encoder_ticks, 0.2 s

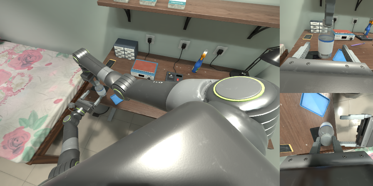R joints 58 -13 41 -1 -96 163, 641 -2 203, 0 0 -100, -63 77 0, 32. L joints 18 1 55 102 -52 70, 605 47 136, 58 -81 -5, -81 -58 0, 95. Torso joints 810. Camera 117 -33 776, 46 -26 -85, -49 -87 0
2705,1901,2515,2035,956,3906,32,2254,2056,2679,3206,1458,2847,95,810

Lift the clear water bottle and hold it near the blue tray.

2702,1903,2521,2035,953,3903,29,2254,2055,2680,3203,1459,2849,95,810
